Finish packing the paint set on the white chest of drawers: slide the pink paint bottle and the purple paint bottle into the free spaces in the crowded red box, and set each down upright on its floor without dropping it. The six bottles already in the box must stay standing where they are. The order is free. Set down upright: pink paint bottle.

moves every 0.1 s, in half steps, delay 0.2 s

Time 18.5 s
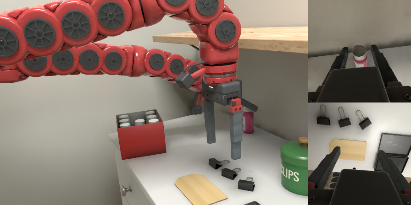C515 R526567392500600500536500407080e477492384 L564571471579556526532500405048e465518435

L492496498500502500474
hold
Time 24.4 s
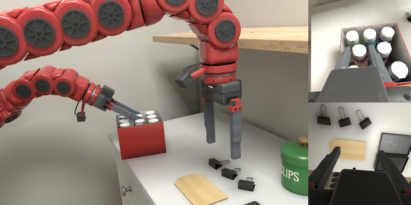C515 R525567392500600500536500407080e477492384 L478571468581558511513500401038e376549464

L498452496500504500500
L494422499499508502500
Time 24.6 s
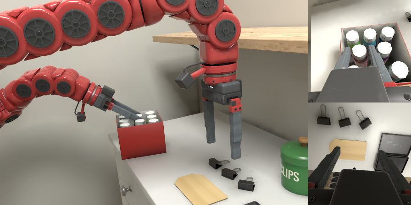C515 R525567392500600500536500407080e477492384 L478570468581558511513500401038e377549464

L489396503499510509500
L482378508499512518500e562418565
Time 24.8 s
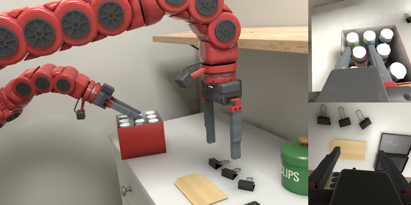C515 R525567392500600500536500407080e477492384 L478567468581558510512500401038e378547466

L474378508498512524500e557386577
L472386509499512525500e546368577
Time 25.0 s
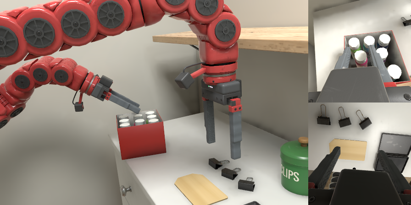C515 R525567392500600500536500407080e477492384 L477559468580560507510499400038e382542470

Re504502500 L473404507500510523500e531372562
L478426506501508519500
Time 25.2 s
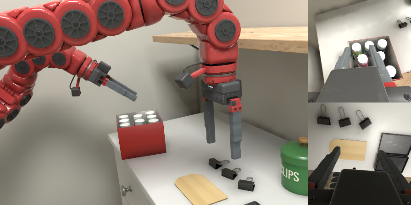C515 R525567392500600500536500407080e477492384 L476549469576565504506499400038e386532476

L485450503e513430526
L492470498
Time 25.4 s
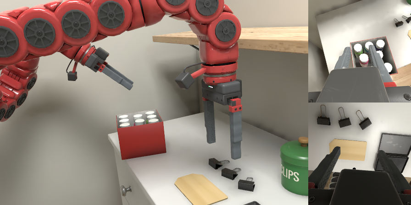C515 R526567392500600500536500407080e477492384 L473542470572569502503500400038e387523480

hold
hold
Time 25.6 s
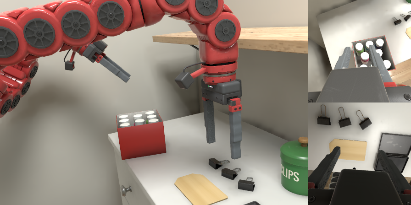C515 R525567392500600500536500407080e477493384 L472538471570571501502500400038e388519482

L499494497499500502500
hold
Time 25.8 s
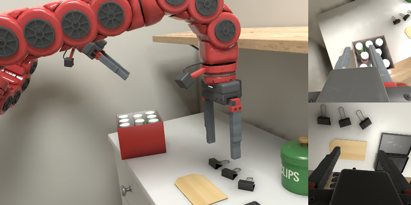C515 R525567392500600500536500407080e477493384 L472537471569572501502500400038e387518482

L499496497
hold
